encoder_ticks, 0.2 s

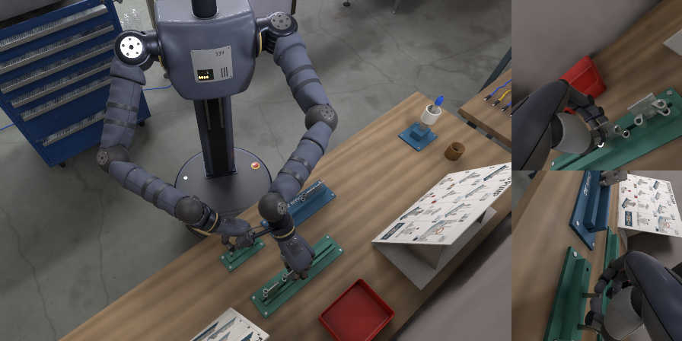R joints 50 24 -57 81 75 -49 -73, 621 -8 41, 53 16 -84, -16 98 8, 0, tips 18 35 106, 18 57 108, 6 44 74, -10 40 66, -21 39 60. L joints 76 12 -81 57 36 -75 77, 734 108 88, 6 3 -100, -90 -44 -7, 1, tips 15 -38 124, 24 -55 125, 7 -54 126, -10 -40 66, -22 -39 59. Torso joints 691. Camera 1023 -75 1051, -55 14 -82, 22 98 1
2621,2321,1399,2966,2905,1496,1217,0,18,35,106,18,57,108,6,44,74,-10,40,66,-21,39,60,2912,2181,1123,2696,2453,1191,2920,1,15,-38,124,24,-55,125,7,-54,126,-10,-40,66,-22,-39,59,691

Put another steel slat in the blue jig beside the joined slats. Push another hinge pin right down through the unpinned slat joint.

2622,2321,1399,2966,2905,1495,1217,0,18,35,105,19,56,106,6,44,71,-10,40,63,-21,39,58,2912,2181,1123,2695,2453,1191,2920,1,15,-39,124,23,-52,125,6,-52,125,-10,-40,66,-21,-39,59,691
